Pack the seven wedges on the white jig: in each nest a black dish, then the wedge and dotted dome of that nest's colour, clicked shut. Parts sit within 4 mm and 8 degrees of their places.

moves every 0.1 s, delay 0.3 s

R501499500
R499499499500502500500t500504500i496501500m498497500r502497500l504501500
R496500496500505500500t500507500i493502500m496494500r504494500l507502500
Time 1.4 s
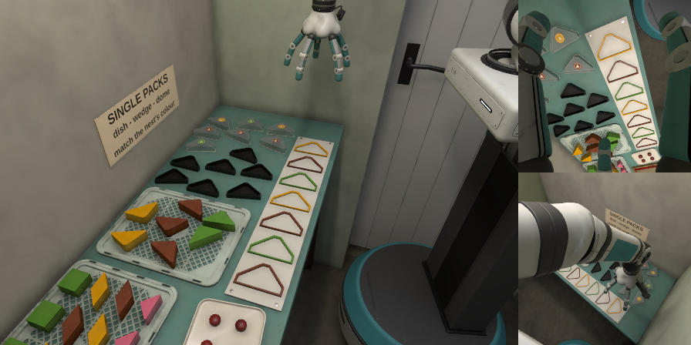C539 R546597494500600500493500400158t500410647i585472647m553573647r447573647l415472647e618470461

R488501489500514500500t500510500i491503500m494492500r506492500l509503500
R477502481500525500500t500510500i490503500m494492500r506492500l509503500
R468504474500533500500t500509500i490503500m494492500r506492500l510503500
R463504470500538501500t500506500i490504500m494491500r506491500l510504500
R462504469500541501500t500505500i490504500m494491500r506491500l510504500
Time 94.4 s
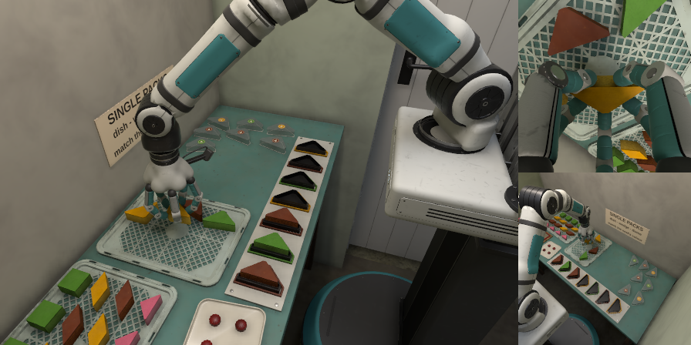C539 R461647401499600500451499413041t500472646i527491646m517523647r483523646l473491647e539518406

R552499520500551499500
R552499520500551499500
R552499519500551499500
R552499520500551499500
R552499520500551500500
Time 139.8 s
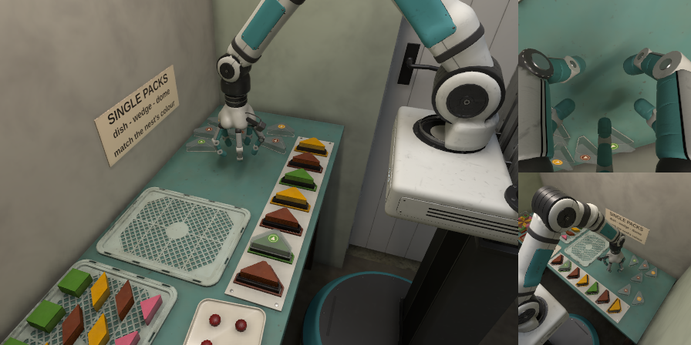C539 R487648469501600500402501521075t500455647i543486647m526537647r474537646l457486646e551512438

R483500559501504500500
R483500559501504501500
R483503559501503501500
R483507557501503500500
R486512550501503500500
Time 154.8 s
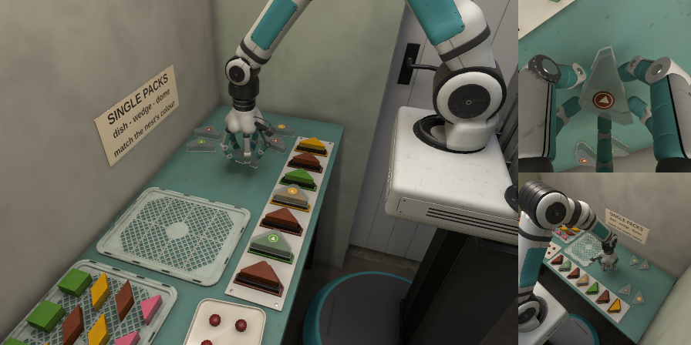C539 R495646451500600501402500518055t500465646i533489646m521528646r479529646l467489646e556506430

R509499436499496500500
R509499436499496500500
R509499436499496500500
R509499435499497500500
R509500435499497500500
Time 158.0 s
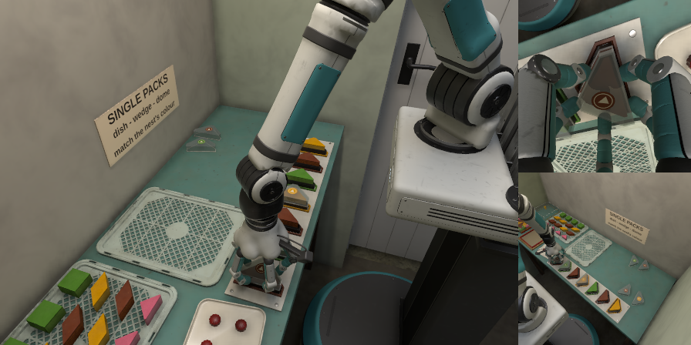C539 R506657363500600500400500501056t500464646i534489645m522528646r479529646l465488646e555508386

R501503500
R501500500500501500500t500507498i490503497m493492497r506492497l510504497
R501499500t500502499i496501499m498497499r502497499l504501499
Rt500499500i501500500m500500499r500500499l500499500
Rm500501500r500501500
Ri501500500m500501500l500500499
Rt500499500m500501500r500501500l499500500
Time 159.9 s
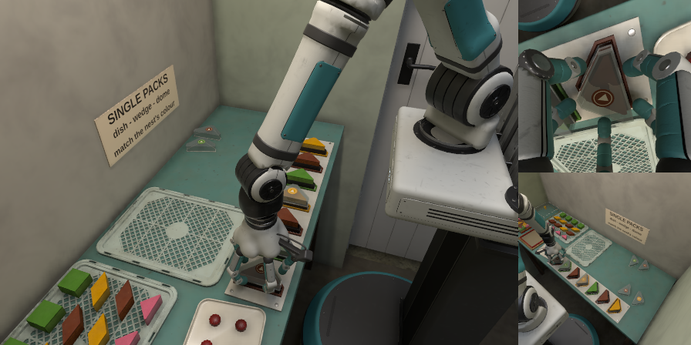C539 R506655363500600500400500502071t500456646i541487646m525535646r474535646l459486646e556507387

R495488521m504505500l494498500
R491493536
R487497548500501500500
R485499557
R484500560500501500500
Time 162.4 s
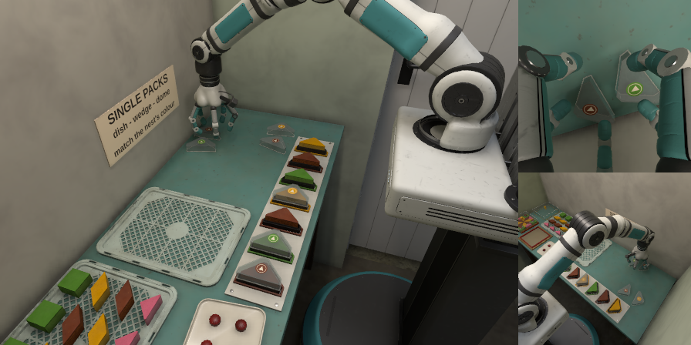C539 R466651502500600499401500511083t500450646i547485646m529540646r471540646l453484646e540537454

hold
R500500500
hold
hold
R501503499500501500500
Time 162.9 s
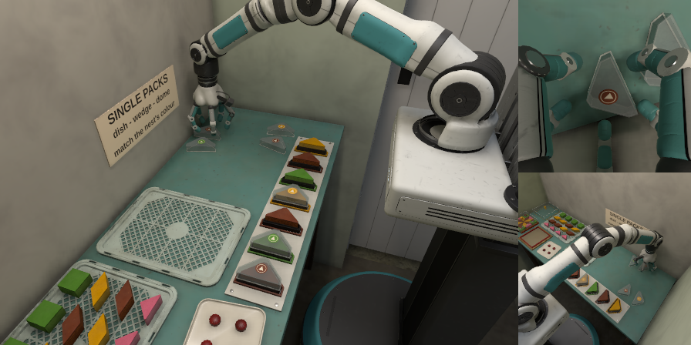C539 R464655510500600500401500512083t500450646i547485646m529540646r471540646l453484646e538545458

R501507499500502500500
R501509499500502500500
R501509499
R501507500
R501505500t500501500i499500500m499499500r501499500l501501500
Rt500505500i496501500m497496500r503496500l504502500
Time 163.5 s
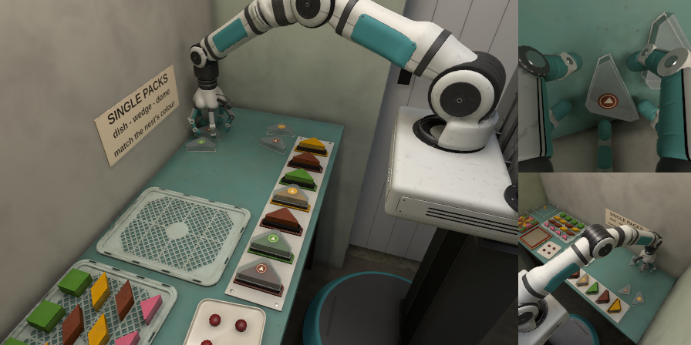C539 R464658510500600500401500514083t500450646i547485646m529540646r471540646l453484646e538547458

Rt500508500i492502500m495494500r505494500l508503500
Rt500511500i490503500m494492500r506492500l510503500
Rt500511500i489504500m493491500r506491500l511503500
Rt500511500i490504500m501501500r499501500l511503500
Rt500510500i490504500m501503500l511503500
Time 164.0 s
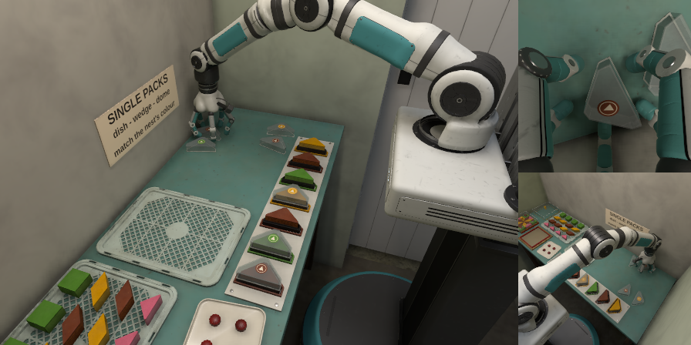C539 R464661510500600500401500514076t500455646i544486646m527537646r473537646l456486646e537548459

Rt500500499i499500499m497498499r503498499l501501499
Rt500501498i495500498m492491498r507491498l504501498
Rt500504497i490501495m489486496r510487496l507503496
R501498500t500507497m491489496l509504496
R501492500i490503496m492492497r509492497
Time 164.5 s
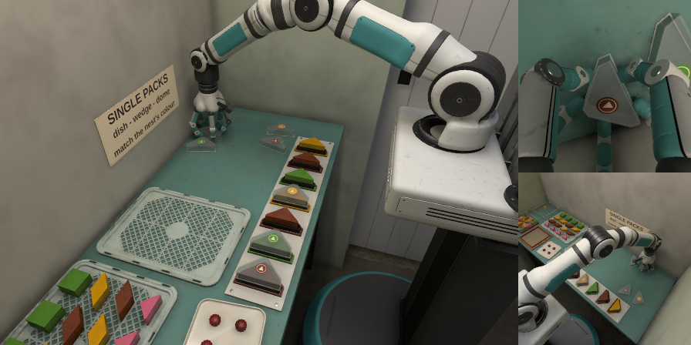C539 R464661510500600500401500514063t500468647i533491647m526534646r474534646l469490647e537548459

R501484499i491502497
R502475499l507504497
R502470498
R506473492m492492497
R510480482
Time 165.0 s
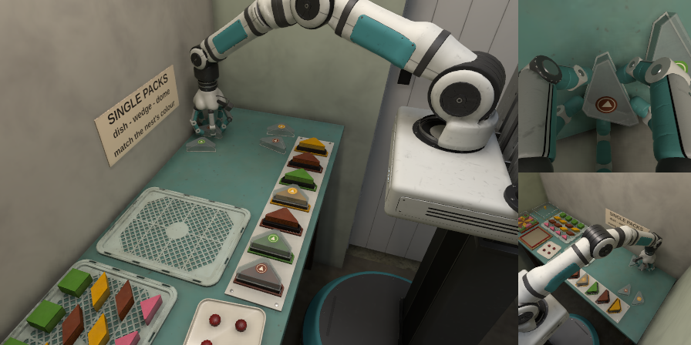C539 R464657509500600500401500514057t500467645i531490645m524530646r476530646l470489645e538544458

R517489469500499500500i490501497r508492497l506503498
R523495458500498500500
R527498450499498500500
R529499447499498500500
R530500446i490500496m493491496l507502497
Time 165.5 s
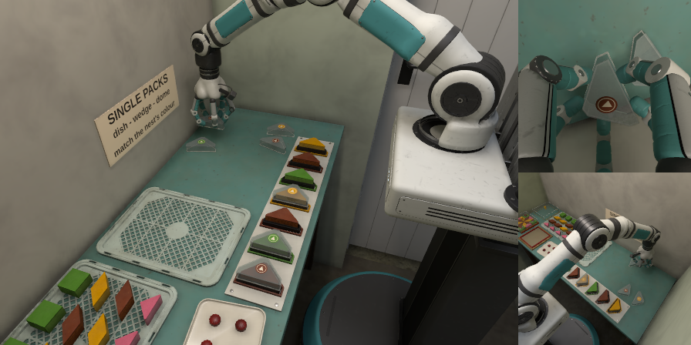C539 R469647500500600500401500513057t500467645i531489645m524530646r476530646l470489645e543528451

R530499447500499500500
R530499447500498500500
R530499447499498499500
R529499447499498499500
R529499447499498500500i490500497r508492497l506501498
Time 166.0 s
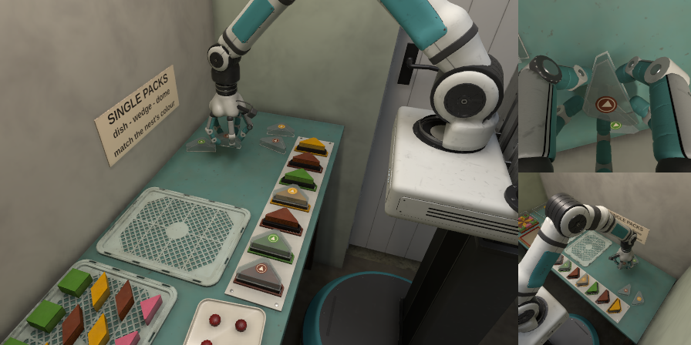C539 R483646474499600501401499510057t500467645i531489645m524529646r476530646l470488645e550514440

R530499447499498500500
R530499447499498500500
R530499447500498499500
R530500447500498499500
R529501448499498500500
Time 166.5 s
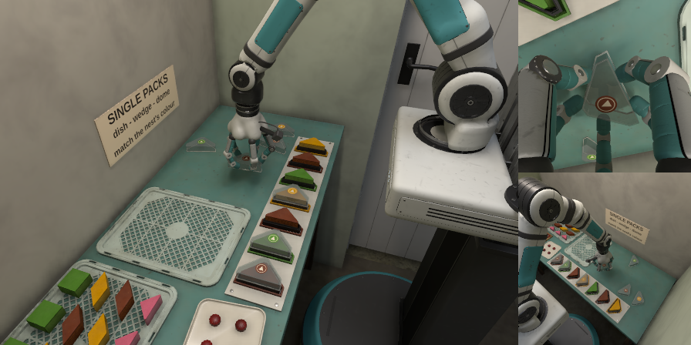C539 R500646442499600500400499506057t500467645i531488645m524529646r476530646l470488645e560501423

R528502450499498500500
R525504457
R520506465499499500500m493493497r507492497l506501498
R513505478499499500500
R507503489
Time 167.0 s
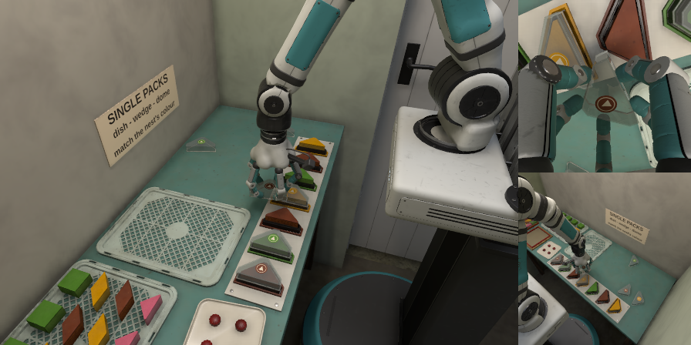C539 R515647413500600501400500503057t500467645i531488645m524529646r477530646l470488645e567496411

R503502497
Ri489500496l506501498
hold
hold
hold
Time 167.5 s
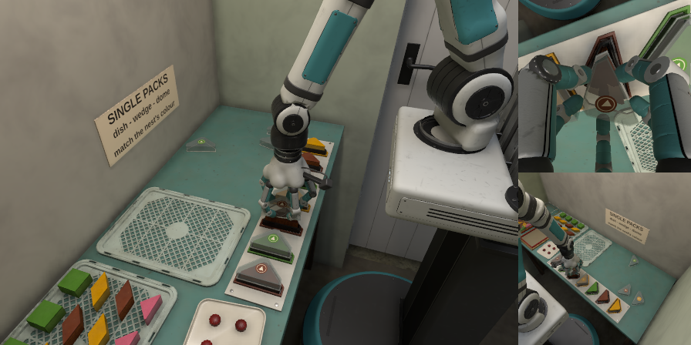C539 R520650405500600500400500502057t500467645i531488645m524529646r476529646l470487645e567496408

hold
R501499501
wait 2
R502500500500503500500
R504500500500506500500
R504503499500507500500
R503506499500506500500
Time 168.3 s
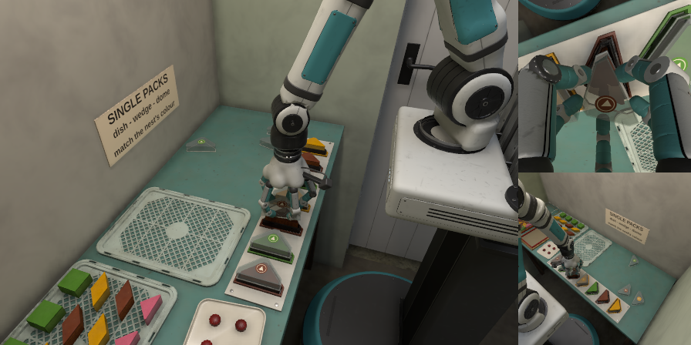C539 R520650405500600500400500503057t500467645i531488645m524529646r476529646l470487645e567497408

R503509499500504500500m494492497r507492496
R502510500500503500500
R502510500
R501508501499501501500
R501506501
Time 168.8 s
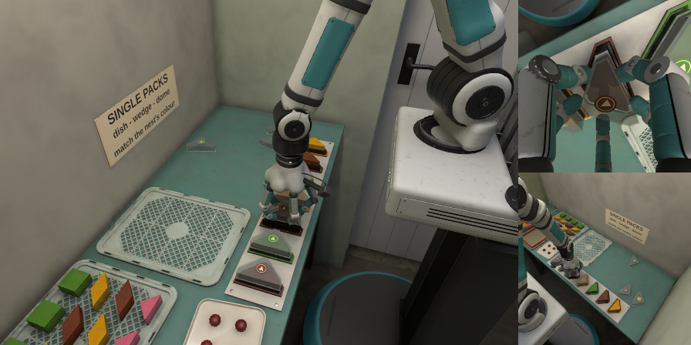C539 R521654404500600500401500513057t500466645i532488645m524528646r476529646l470486645e563498407

R502505501500500500500
R501504500
R501506500
R501507500t500507498i488499496m494493497
hold
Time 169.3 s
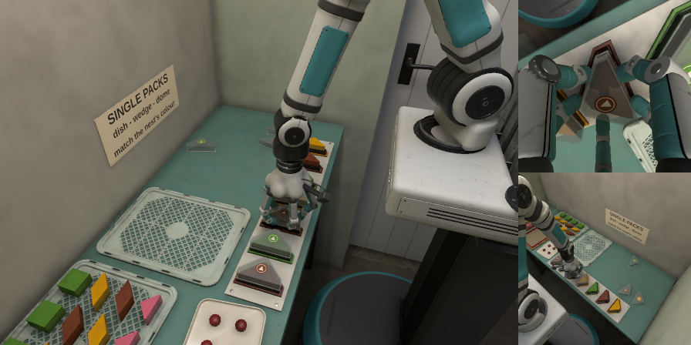C539 R521657404500600500401500514057t500466645i532488645m525528646r476529645l470486645e560500407

R502506501i492505497m490492497r510491497l507507497
hold
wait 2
R501502501
R501499501t500505499i493502498m492494498r507493498l505504498
R501499501t500502499i498501499m497497499r503497499l502501499
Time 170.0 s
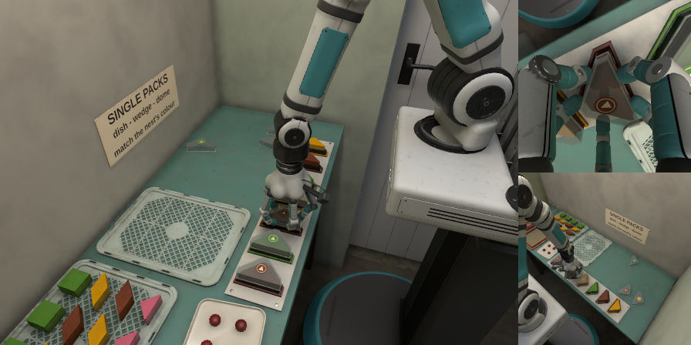C539 R521657404500600500401500514057t500467645i532489645m524528645r476530645l470487645e560500407

Rt500499500i500499500m500500499r500500499l500499500
Rl499500500
Rt500499500i500500499m500501500r500501500
Rt500499500i501500500r500501500l499500500
Rt500497500i503499500m501502500r498502500l497500500
Rt500493500i506498500m502505500r497505500l492499500
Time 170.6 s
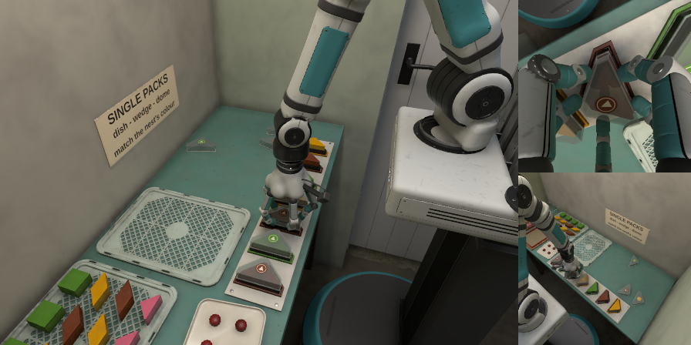C539 R521657404500600500401500514061t500465646i534489645m526530646r475531645l469486645e561500407

Rt500493501i506498501m501507501r498505501l492500501
Rm500505501l493500501
R501499500i503499501m499502501r501501501
R501498500t500499500m499499500
Rt500499500m499499500r502499500l498500501
R501495501
R501490501
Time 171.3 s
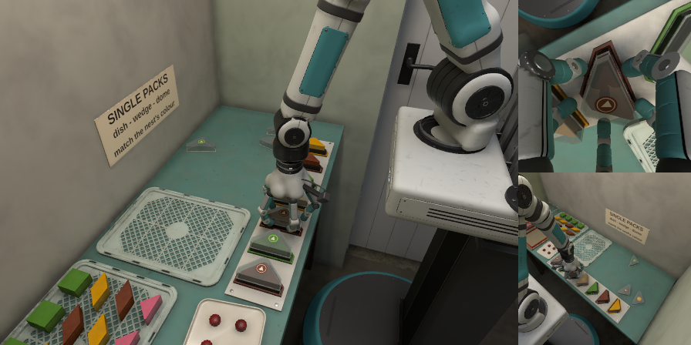C539 R521657404500600500401500514073t500457646i541487646m527536647r473536646l460486646e561500407

R501485501l500501500
R500483502t500498500i502499500m501502500r499501500l498500500
R496485508500499500500t500495500i505499500m502503500r498503500l496499500
R489488517500498500500t500496500m502503500
R480493529500497500500
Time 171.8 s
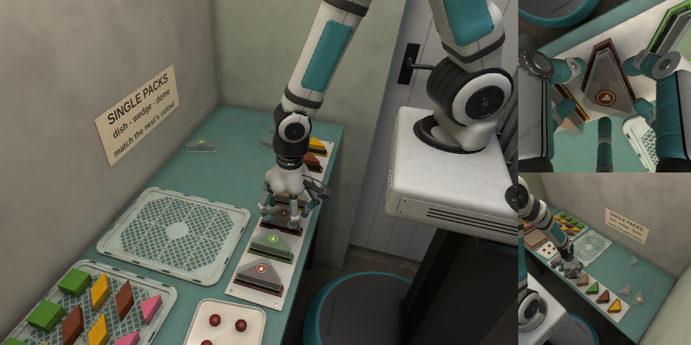C539 R521653404500600500401500514072t500457646i541487646m526535647r474536646l458486647e564498408

R472497540500496500500r499501500
R468500547500495500500
R466500549500495500500
R466500550501495500500
R466499550501495501500
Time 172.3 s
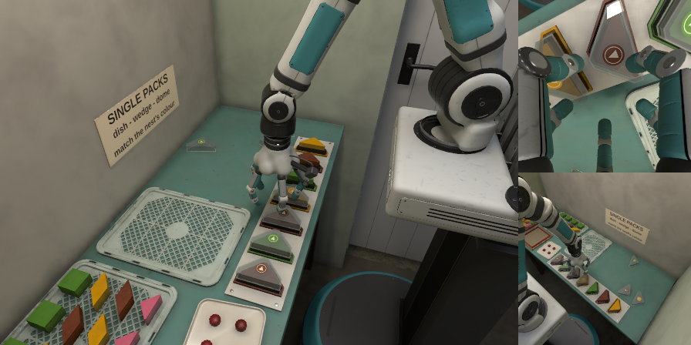C539 R513648416500600500400500509079t500452646i546486646m528538647r472538646l455485647e565498413

R465499550501495501500
R465499551501495500500
R465500550500495500500
R466499550500495501500
R466499550501495501500
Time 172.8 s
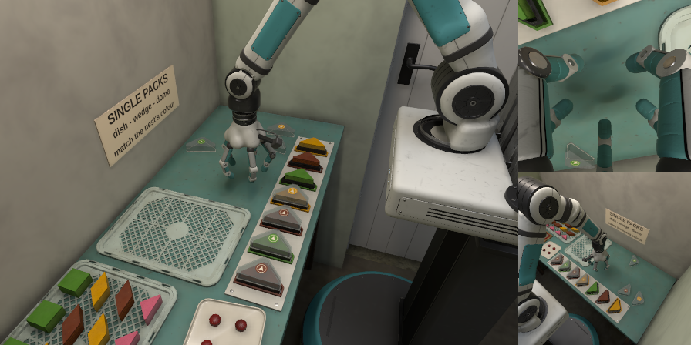C539 R492648446500600500400500499080t500452646i546486646m528538647r472538646l454485647e552508428

R466500550501495501500
R466503549500496501500
R467507548500496500500
R471512542501496500500
R476514533501496501500
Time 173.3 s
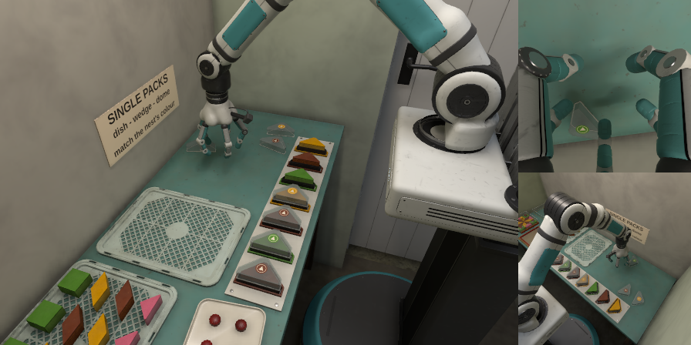C539 R472648473500600499401500489080t500452646i546486646m528538647r472538646l454485647e543523441

R485512521
R494509510501499501500
R498504504501499501500
hold
hold
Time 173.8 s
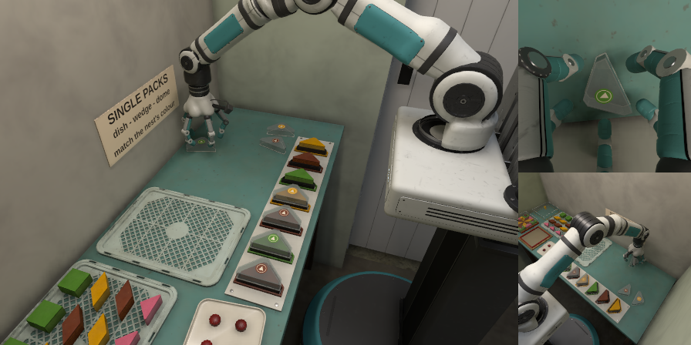C539 R460654490501600499401501483080t500452646i546486646m528538647r472538646l454485647e536538449

hold
hold
hold
R501498499
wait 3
R501503499500502500500
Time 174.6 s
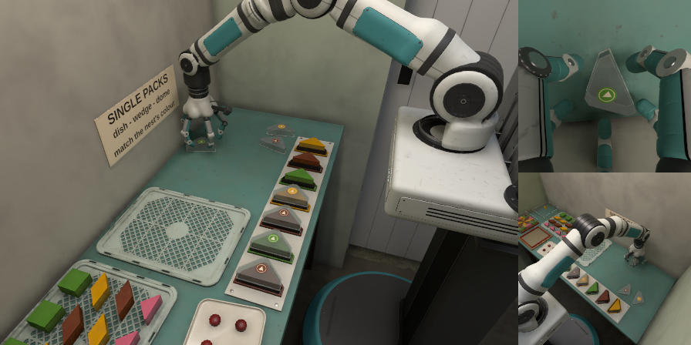C539 R459655491500600500402500482080t500452646i546486646m528538647r472538646l454485647e536539449

R501507499500503500500
R501509499500503500500
R502509500
R502508500
R501505500t500501500i499500500m499499500r501499500l502501500
R500502500t500505500i496501500m497496500r503496500l505502500
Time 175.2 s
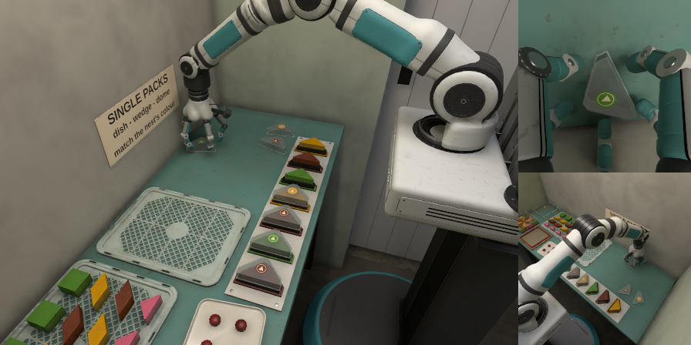C539 R459658491500600500401500486080t500452646i546486646m528538647r472538646l454485647e535540449

Rt500508500i492502500m495493500r505493500l508503500
Rt500511500i490503500m493491500r506491500l510503500
Rt500511500i489503500m493491500r507491500l511503500
Rt500511500i489503500m500501500r500501500l512504500
Rt500501499i495501500m498498499r502499499l502501499
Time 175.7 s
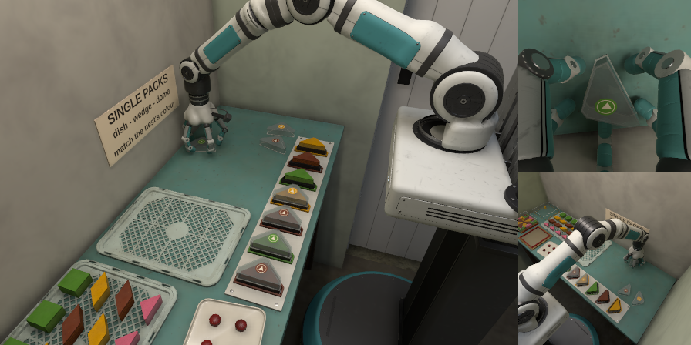C539 R459661491500600500401500486068t500458646i541487646m525534647r475534646l460487647e534542450

Rt500503498i498501499m493493497r505494498l506502497
Rt500506497i493501497m489486495r509487496l510503495
Rt500509497i490503496m488486494r510486495l514505495
R502497500i491503496r510489495
R502491500i491504496l512506495
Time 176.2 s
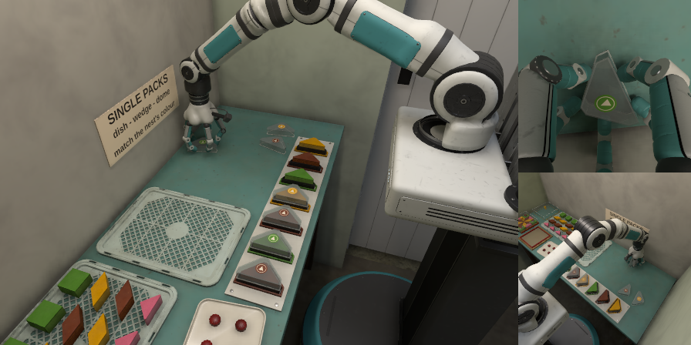C539 R459661491500600500401500486060t500464646i533490646m524531647r477531647l466488647e534542450

R501484500m489489495
R501476500
R503471499l511506496
R510473495500501500500
R520479489
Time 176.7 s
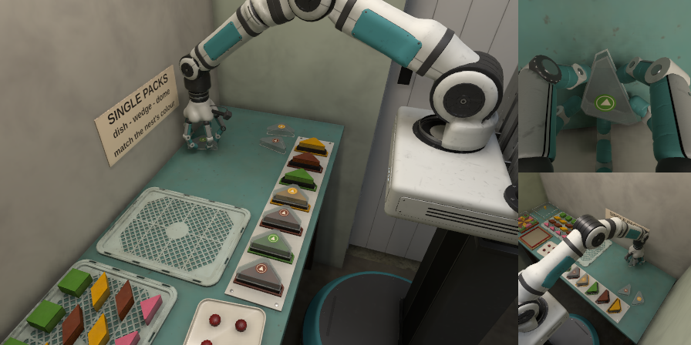C539 R459658491500600500401500486057t500465646i532490645m523529647r478529646l467489646e535540449

R534488480499502500500
R546495473499503500500
R554499469500503500500
R557499467500503500500i492503497m488490495
R558500466500503499500
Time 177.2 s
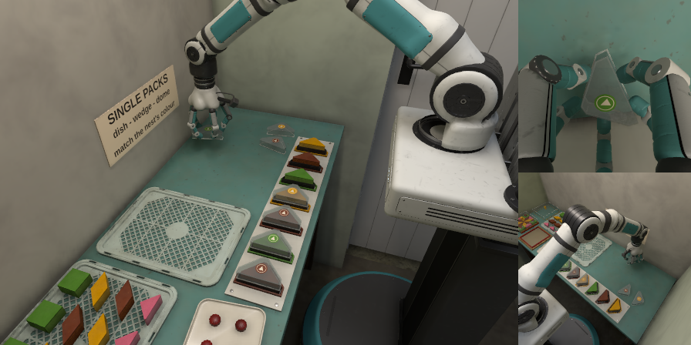C539 R468646486500600500401500488056t500465646i532490645m523529647r478529646l467489646e542526446

R558500465500503499500
R558500465499503499500
R559499466499503499500
R558501467500503499500
R556503468500503499500
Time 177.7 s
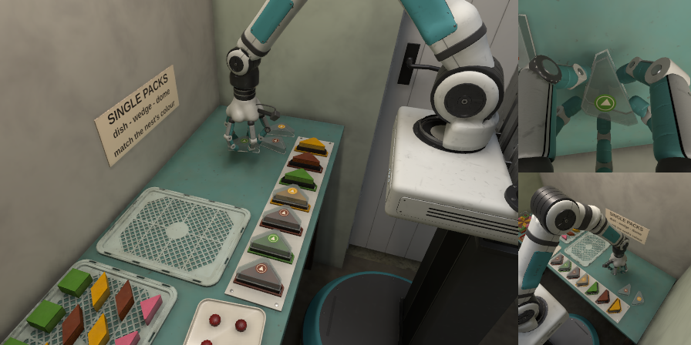C539 R500646466499600501400499494056t500465646i532490645m523529647r478529646l467489646e560504435

R549505471499503500500
R540505477499503500500
R526505486
R513504493
R505502498
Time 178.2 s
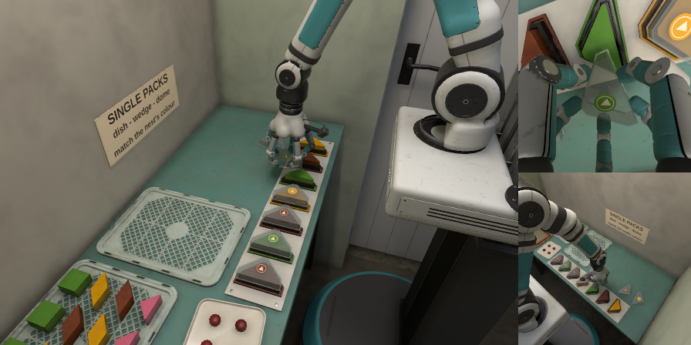C539 R529648449499600500400499500056t500465646i532490645m523529647r478529646l467489646e573495427

hold
hold
hold
hold
hold
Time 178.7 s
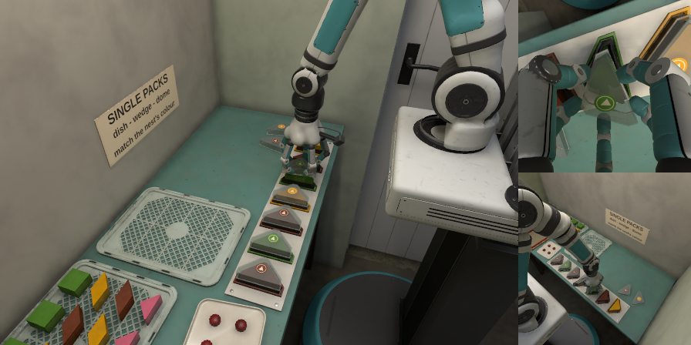C539 R534650446500600500400500501056t500465646i532490645m523529647r478529646l467489646e574495427

hold
R501500501
Ri493503497m487490494r510490495l510506496
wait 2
R502503499500506500500
R503507498500511500500
R503510498500509500500
R502511499500505500500
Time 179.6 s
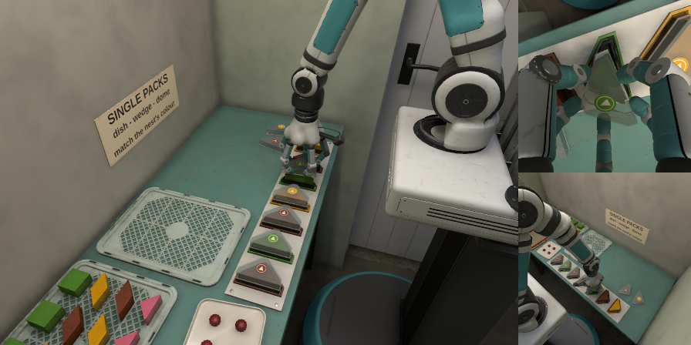C539 R534650446500600500400500502056t500465646i532490645m523529646r478529646l467489646e573495427

R501510500
R501508501
R501506501
R501505500t500508497m487490495r511490495l511508496
R501505500
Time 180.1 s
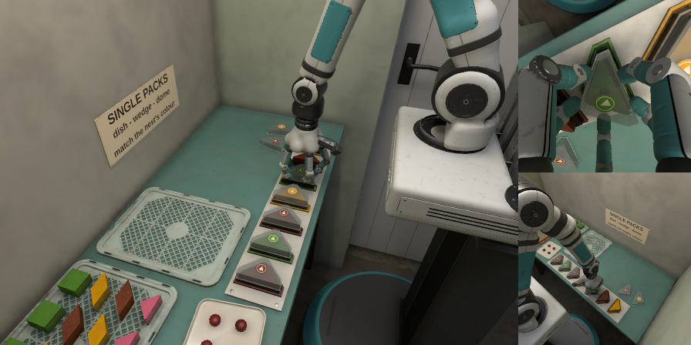C539 R535656446500600500401500513057t500466646i532490645m523530646r477530646l466488646e568498430

R501507500
R501507500
R501507500i491502497m489488495r509489496l513505495
hold
hold
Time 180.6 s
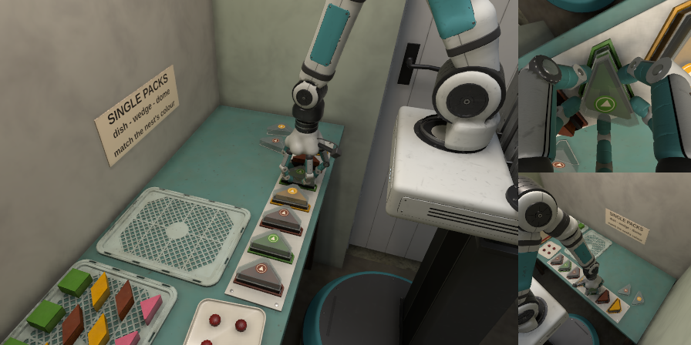C539 R535657446499600500401499513057t500466646i532491645m524530646r477530646l466488646e566499430

R501503500
R501500500t500506498i493502498m492491497r507492497l509505497
R501500500t500502499i498501499m497497499r502497499l503502499
R501500500t500499500i500500499m500501500r500501500l499500500
Ri501500500
Rm500501500r500501500
Rt500499500i501500500l499500500
Rt500497500i503499500m501502500r499502500l497499500
